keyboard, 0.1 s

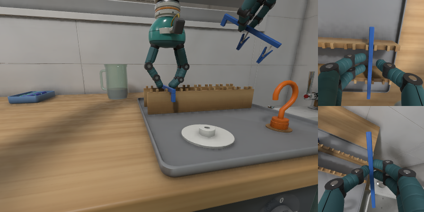R 217 -110 402, -4 72 69, 80 -40 45, 3, tips 0 -10 145, 12 10 147, -12 10 146. L 19 34 382, -1 100 0, -98 -1 -21, 18, tips 0 18 146, 12 -17 146, -12 -17 147. Base. Head 0 14. Camera 1003, 0 25 97, 100 0 0

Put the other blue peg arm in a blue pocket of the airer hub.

R> x3 L> f1
